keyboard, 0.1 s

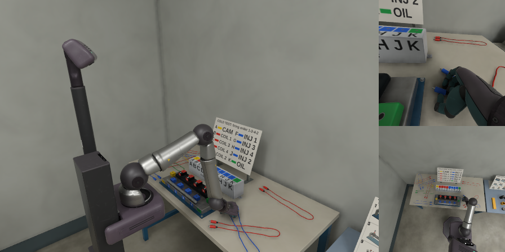R 178 904 1102, -15 87 48, 97 2 25, 12, tips 17 28 106, 18 65 107, 6 43 74, -10 40 66, -21 39 59. Base. Camera 903, -1 32 95, 100 4 0

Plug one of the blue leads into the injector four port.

> f1
